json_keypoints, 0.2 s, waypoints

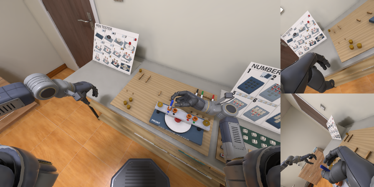R 395 -169 165, -30 95 2, 95 30 -3, 19, tips 15 29 124, 24 64 125, 6 64 125, -10 41 65, -22 40 58. L 439 262 128, 0 0 -100, -93 38 0, 38, tips 15 -20 125, 24 -74 125, 6 -73 125, -10 -40 66, -21 -39 59. Base. Head 0 52. Camera 108 1 592, 62 0 -79, 0 -100 0
{"right": {"points": [431.4, -283.4, 162.5, 376.7, -174.8, 165.2, 414.2, -163.0, 164.0], "thumb": [15.4, 29.4, 124.4], "index": [23.6, 63.7, 125.3], "middle": [6.4, 63.7, 125.3], "ring": [-10.0, 40.7, 65.2], "little": [-22.0, 39.7, 58.1]}, "left": {"points": [438.8, 262.0, 247.7, 411.9, 272.6, 127.6, 465.8, 250.8, 127.7], "thumb": [15.2, -20.3, 124.6], "index": [23.7, -73.5, 125.4], "middle": [6.0, -73.2, 125.1], "ring": [-10.1, -40.4, 65.8], "little": [-21.4, -38.7, 59.3]}, "base": [0.0, 0.0, 0.000], "head": [0.000, 0.902]}

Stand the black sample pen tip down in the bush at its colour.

{"right": {"points": [440.0, -317.3, 180.6, 398.0, -203.2, 177.8, 436.2, -196.1, 172.3], "thumb": [15.5, 30.1, 124.5], "index": [23.5, 63.0, 125.4], "middle": [6.4, 63.3, 125.4], "ring": [-10.1, 40.6, 65.1], "little": [-21.9, 39.8, 58.9]}, "left": {"points": [438.7, 261.4, 247.4, 411.7, 272.4, 127.4, 465.9, 250.2, 127.4], "thumb": [14.8, -19.4, 124.2], "middle": [5.7, -73.3, 125.1], "ring": [-10.2, -40.4, 65.7], "little": [-21.1, -38.8, 59.4]}}
